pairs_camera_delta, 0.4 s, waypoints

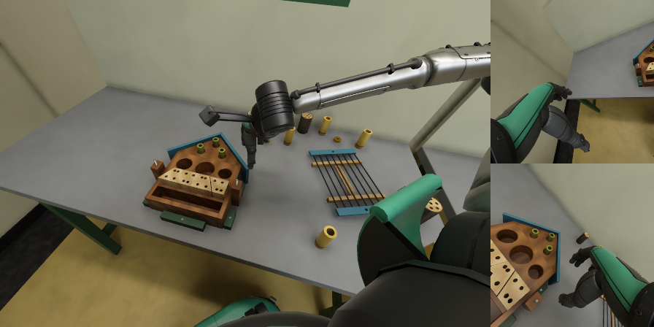R 10 -30 510, -6 67 74, -9 -74 67, 68, tips 15 5 124, 23 88 125, 6 89 125, -10 41 65, -22 40 59. L -468 -9 122, -4 67 74, 31 72 -62, 96, tips 15 12 123, 21 -106 124, 4 -106 125, -13 -107 122, -28 -104 102. Base. Head -28 43. Camera 502, 5 -67 -74

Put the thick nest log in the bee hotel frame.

R: position x=+132 y=-26 z=+32 rotation rx=+2.0 ry=-18.2 rz=-20.7 grip=+1 thumb thumb_x=+0 thumb_y=+1 thumb_z=+0 index index_x=+0 index_y=+0 index_z=+0 middle middle_x=+0 middle_y=+0 middle_z=+0 ring ring_x=+0 ring_y=+0 ring_z=+0 little little_x=+0 little_y=+0 little_z=+1 | L: position x=+0 y=+0 z=-1 rotation rx=+0.0 ry=-0.1 rz=+0.0 | base forward=+0 left=+0 turn_left=+0.0
